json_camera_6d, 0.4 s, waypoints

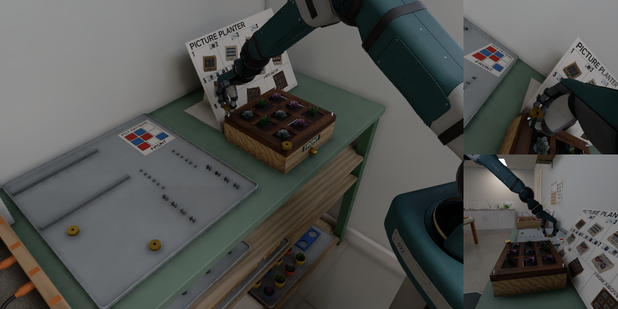R -10 -147 1106, 1 77 64, -52 -55 66, 19, tips 16 29 124, 25 64 125, 6 63 125. Base. Camera 730, -1 -76 -65
{"arm": {"position": [-0.010, -0.147, 1.106], "rotation": [-0.856, 0.339, -0.391, -0.517, -0.547, 0.658], "gripper": 0.019, "thumb": [0.016, 0.029, 0.124], "index": [0.025, 0.064, 0.125], "middle": [0.006, 0.063, 0.125]}, "base": [0.000, 0.000, 0.000]}

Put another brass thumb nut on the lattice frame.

{"arm": {"position": [-0.009, -0.145, 1.108], "rotation": [-0.856, 0.341, -0.388, -0.517, -0.550, 0.656], "gripper": 0.005, "thumb": [0.017, 0.037, 0.122], "index": [0.024, 0.059, 0.124], "middle": [0.006, 0.060, 0.124]}, "base": [0.000, 0.000, 0.000]}
